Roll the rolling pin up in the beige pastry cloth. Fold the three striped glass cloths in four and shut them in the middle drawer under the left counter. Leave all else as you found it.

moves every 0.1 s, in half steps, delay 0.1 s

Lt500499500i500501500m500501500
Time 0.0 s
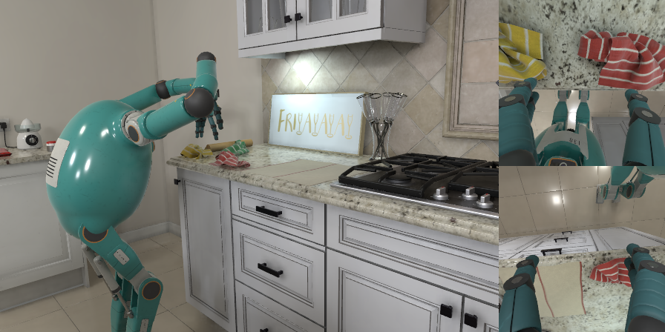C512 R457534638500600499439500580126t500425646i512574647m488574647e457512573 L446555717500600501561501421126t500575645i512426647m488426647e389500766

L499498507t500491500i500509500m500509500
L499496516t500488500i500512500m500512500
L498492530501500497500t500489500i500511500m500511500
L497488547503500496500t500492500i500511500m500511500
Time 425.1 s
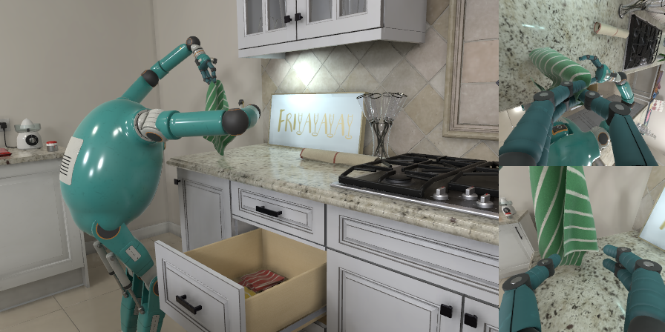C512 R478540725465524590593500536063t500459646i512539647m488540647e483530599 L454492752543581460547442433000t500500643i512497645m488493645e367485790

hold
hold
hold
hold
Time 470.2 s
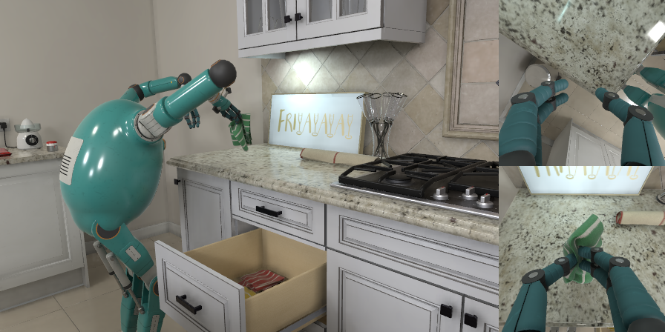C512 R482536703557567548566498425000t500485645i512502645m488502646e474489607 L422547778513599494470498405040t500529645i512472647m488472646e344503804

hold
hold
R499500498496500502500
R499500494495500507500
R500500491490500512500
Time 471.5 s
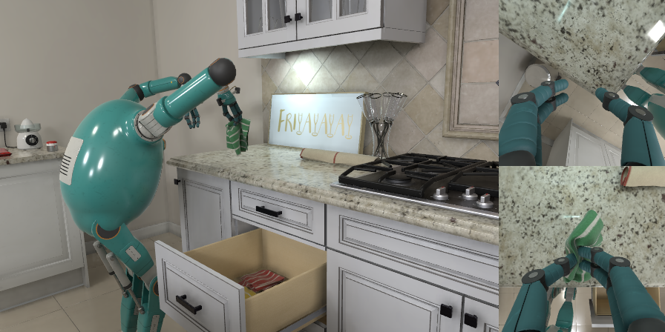C512 R480537697529592527566502425000t500485645i512502645m488502646e474488608 L422547778513599494470498405040t500529645i512472647m488472646e344503804

R500502487481500524500
R500502487481500524500
R500504487483502523500
R500504487483502523500
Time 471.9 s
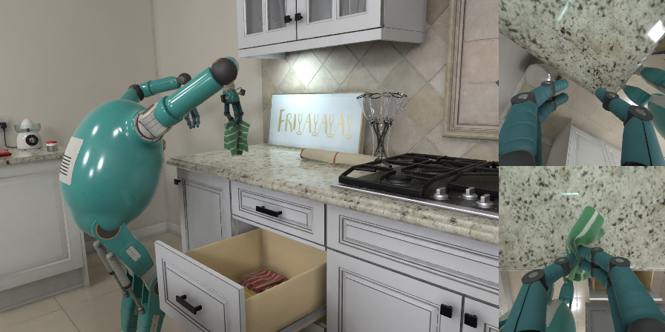C512 R480538694512598514566503425000t500485645i512502645m488502646e475487612 L422547778513599494470498405040t500529645i512472647m488472646e344503804

R498504488483500520500
R500502491490500515500
R499500494494500510500
R500500496496500505500
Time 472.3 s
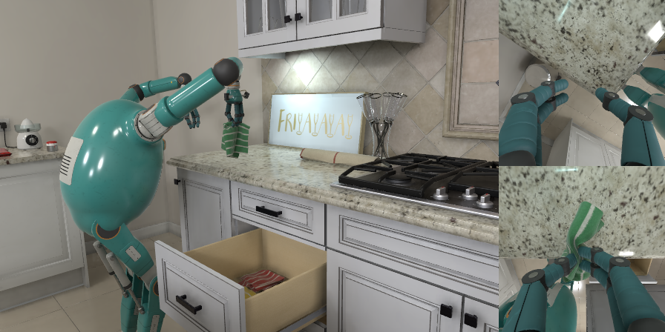C512 R479538691498600505565505424000t500485645i512502645m488502646e476488615 L422547778513599494470498405040t500529645i512472647m488472646e344503804

R500502500
hold
R500500500
hold
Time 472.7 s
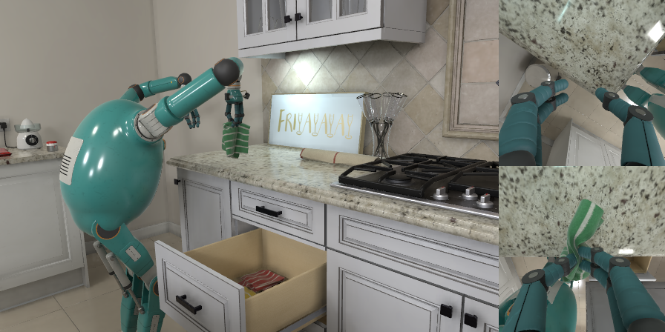C512 R479538691497600503565505424000t500485645i512502645m488502646e476488616 L422547778513599494470498405040t500529645i512472647m488472646e344503804

hold
hold
hold
hold
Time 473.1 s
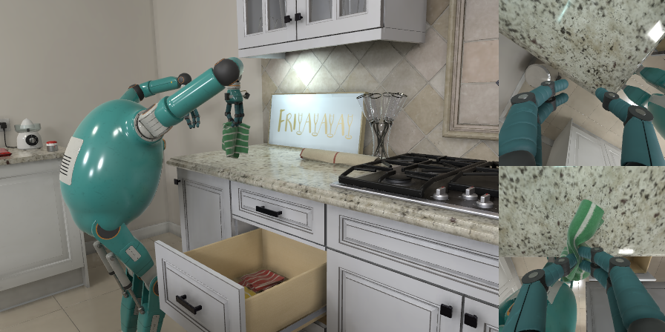C512 R479538691497600504565505424000t500485645i512502645m488502646e476488616 L422547778513599494470498405040t500529645i512472647m488472646e344503804

hold
hold
R504502512497500506500
R508506523492500511500
R509510534489500513500
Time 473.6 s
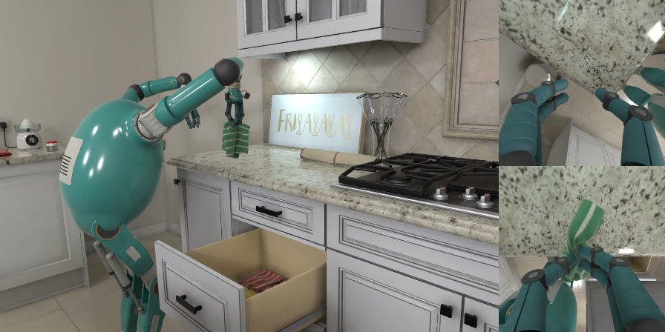C512 R479538692495600503565505424000t500485645i512502645m488502646e477488617 L422547777513599494470499405040t500529645i512472647m488472646e344503804

R509510538488500515500e507494564
R510510540487502518500
R512510539487500518500
R511510533488500515500
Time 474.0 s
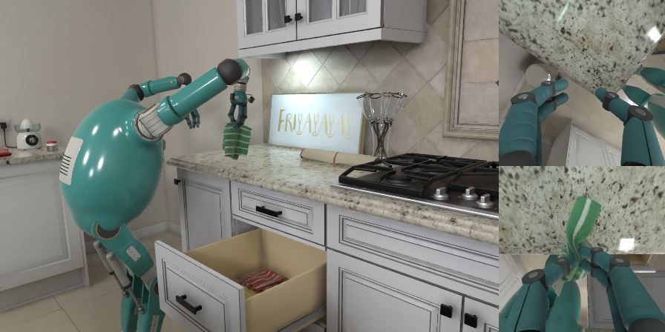C512 R481540698485599495564506424000t500485645i512502645m488502646e479487631 L422547778513599494470499405040t500529645i512472647m488472646e344503804

R507506526490500512500
R503504514
hold
hold
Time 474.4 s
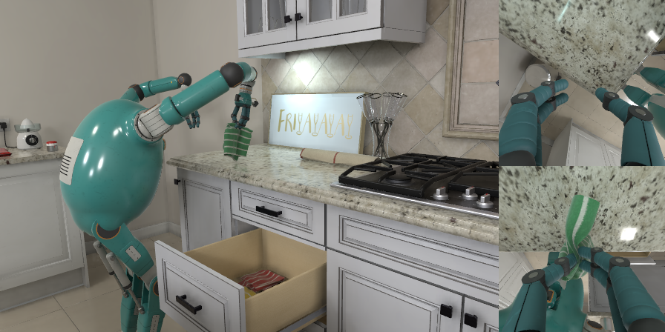C512 R483541705475596487563506423000t500485645i512502645m488502646e480490641 L422547778513599494470498405040t500529645i512472647m488472646e344503804

hold
hold
hold
hold
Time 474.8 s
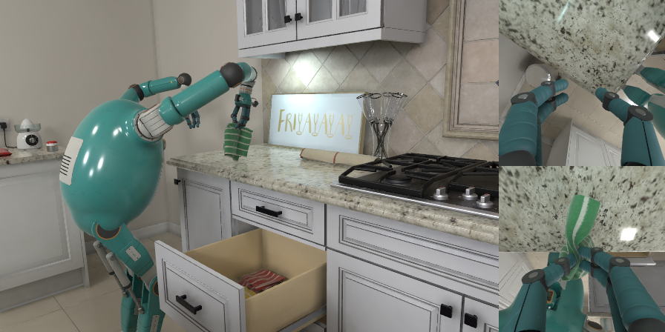C512 R483541705475596487563506423000t500485645i512502645m488502646e480490641 L422547778513599494470498405040t500529645i512472647m488472646e344503804

hold
hold
hold
hold
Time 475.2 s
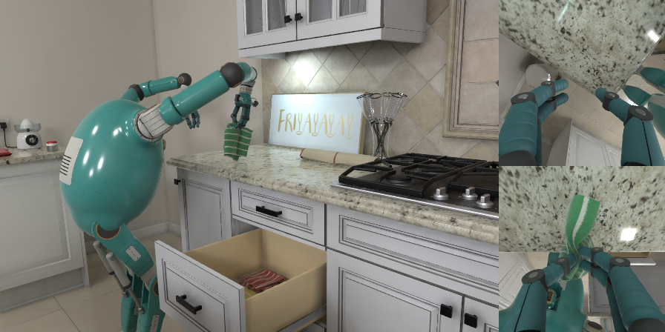C512 R483541705475596487563506423000t500485645i512502645m488502646e480490641 L422547778513599494470498405040t500529645i512472647m488472646e344503804

hold
hold
hold
hold
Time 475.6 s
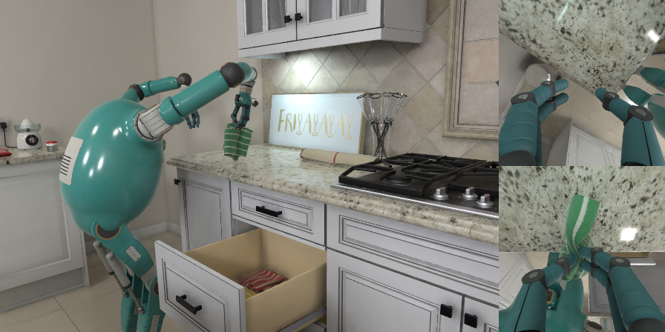C512 R483541705475596487563506423000t500485645i512502645m488502646e480490641 L422547778513599494470498405040t500529645i512472647m488472646e344503804

hold
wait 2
R499498494504502503500
R499498485508502503500
R500498470514504504500
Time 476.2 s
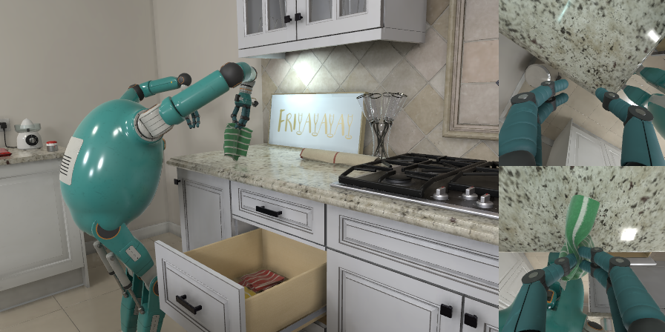C512 R483541704474596488563507423000t500485645i512502645m488502646e480490640 L422547778513599494470498405040t500529645i512472647m488472646e344503804

R500498462520504508500
R498498458523504508500
R498498458523504508500
R499498460523506508500
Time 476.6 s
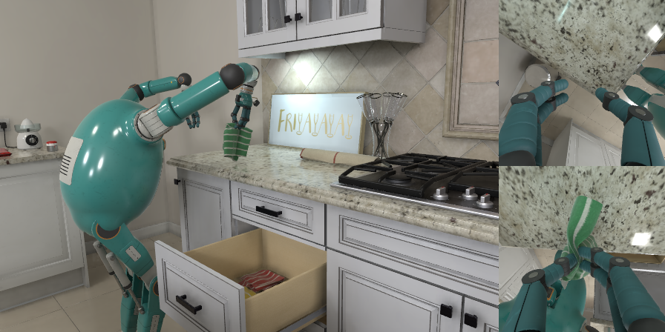C512 R482541697470595502560521423000t500485645i512502645m488502646e481492626 L422547778513599494470498405040t500529645i512472647m488472646e344503804

R499498460521506509500
R500498457521504509500
R500498457522504507500
R499498460522506507500
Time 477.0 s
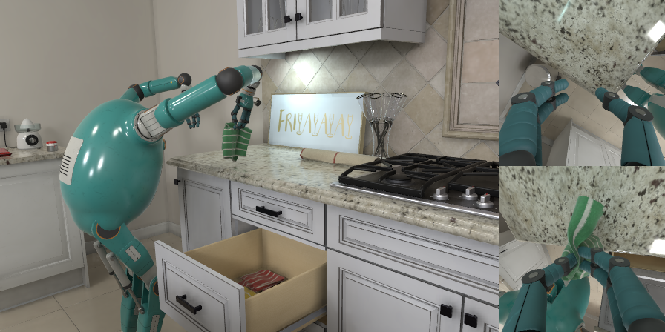C512 R482541689465592519556537426000t500485645i512502645m488502646e479497609 L422547778513599494470498405040t500529645i512472647m488472646e344503804

R498498462520506508500
R499498469515502508500
R500500479512502505500
R500500491
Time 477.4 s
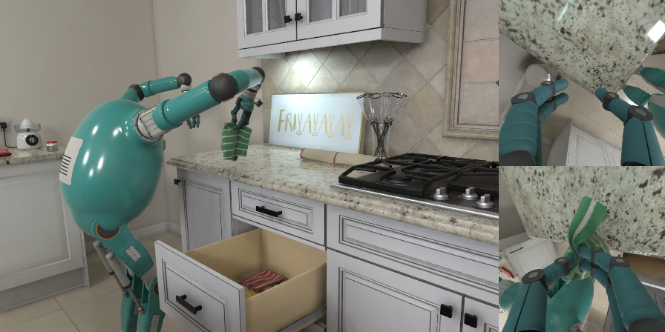C512 R481540681461586534551551430000t500485645i512502645m488502646e474501595 L422547778513599494470498405040t500529645i512472647m488472646e344503804

hold
hold
hold
hold
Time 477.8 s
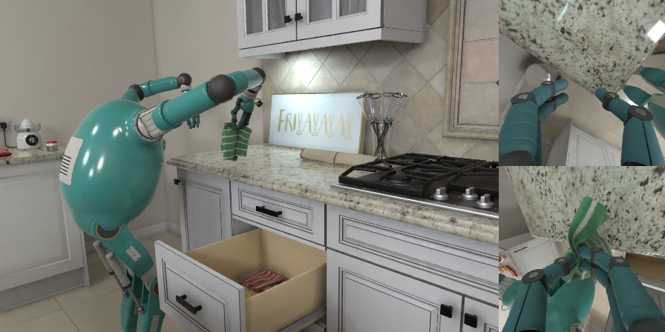C512 R481540680461584536550553431000t500485645i512502645m488502646e473502593 L422547778513599494470498405040t500529645i512472647m488472646e344503804

hold
hold
hold
hold
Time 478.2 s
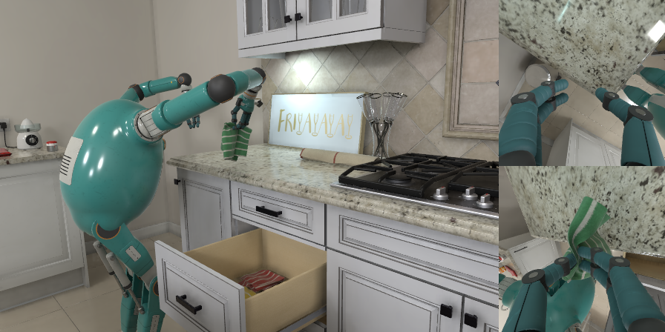C512 R481540680461585536550553431000t500485645i512502645m488502646e473502593 L422547778513599494470498405040t500529645i512472647m488472646e344503804

hold
hold
hold
hold
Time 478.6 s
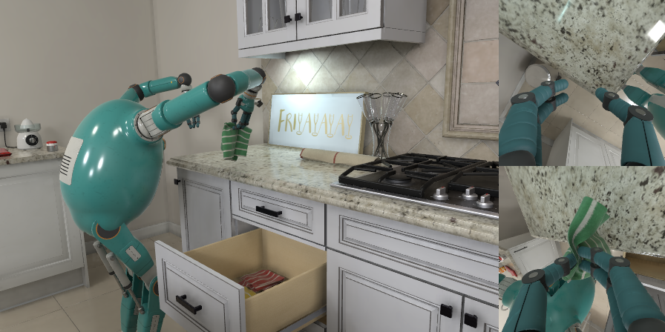C512 R481540680461585536550553431000t500485645i512502645m488502646e473502593 L422547778513599494470498405040t500529645i512472647m488472646e344503804

R500500496
R501500488499500498500
R500500482498500496500
R498500479500500496500
